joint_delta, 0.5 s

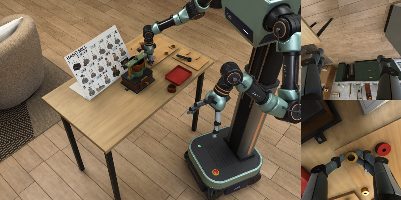R joints 3 34 55 38 -64 67, 366 -530 33, 0 0 -100, 4 -100 0, 25, tips 0 -23 146, 12 19 147, -12 21 147. L joints 7 36 132 31 -108 -58, 470 333 411, 44 8 -89, -18 98 0, 126, tips 0 75 145, 12 -74 147, -12 -74 147. Torso joints 920. Base. Camera 937 993 1382, -24 -64 -73, -93 37 -2

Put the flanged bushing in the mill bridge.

R486511530508486513482t500518493i500487495m500488495 L500501500501500501500 B500500500
